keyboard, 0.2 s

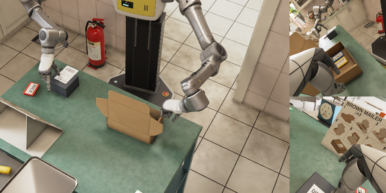R -393 1429 1328, 19 98 -6, -32 1 -95, 68, tips 9 -6 134, 17 108 136, 7 47 80, -11 43 72. L 182 1396 1093, -3 100 3, 90 4 -43, 14, tips 15 -29 134, 17 -71 135, 7 -47 81, -11 -44 71. Base. Camera 2362, 4 75 66, 100 -5 0

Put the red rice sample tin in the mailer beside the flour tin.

R> a44 f1 w8 q1 l1
